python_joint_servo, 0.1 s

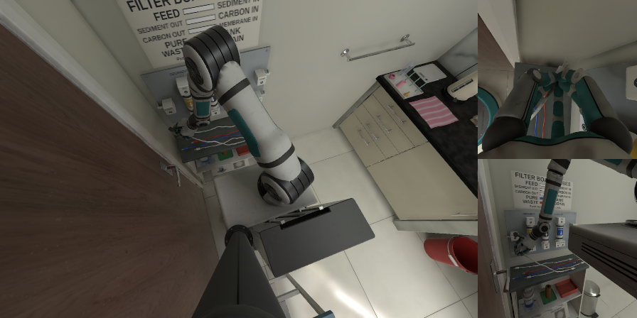R joints -24 48 113 -59 -31 131, 548 346 211, 29 62 -73, 77 -61 -21, 7, tips 0 -11 145, 11 -3 145, 6 8 145, -6 12 146, -12 -6 146. Torso joints 893. Base. Camera -4 171 1013, 34 -12 -93, -31 -95 0
arm.servo_j([-0.427, 0.841, 1.978, -1.032, -0.545, 2.289])
arm.gripper.move(0.007)
arm.move_thumb(0.000, -0.011, 0.145)
arm.move_index(0.011, -0.003, 0.145)
arm.move_middle(0.006, 0.008, 0.145)
arm.move_ring(-0.006, 0.012, 0.146)
arm.move_little(-0.012, -0.006, 0.146)
torso.move(0.893)
base.move(0.000, 0.000, 0.000)

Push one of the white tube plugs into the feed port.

arm.servo_j([-0.442, 0.730, 1.993, -1.056, -0.483, 2.417])
arm.gripper.move(0.000)
arm.move_thumb(0.000, -0.009, 0.144)
arm.move_index(0.006, -0.002, 0.142)
arm.move_middle(0.003, 0.005, 0.142)
arm.move_ring(-0.003, 0.004, 0.142)
arm.move_little(-0.005, -0.001, 0.142)
base.move(0.000, 0.000, -0.001)
